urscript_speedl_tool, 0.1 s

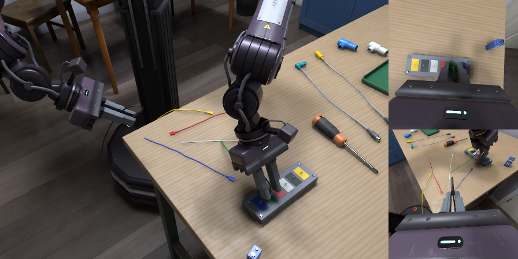R -169 473 503, 81 58 8, 10 0 -100, 9. L 137 554 355, 29 86 -41, -81 -1 -58, 21. Camera 605, -3 72 70, 100 4 0

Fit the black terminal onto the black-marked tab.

speedl(in_tool([-0.001, 0.004, 0.002, 0.00, 0.00, 0.00]), a=5) # right
rq_move(255) # right
speedl(in_tool([0.010, -0.001, -0.084, 0.00, 0.00, 0.00]), a=5) # left
rq_move(207) # left
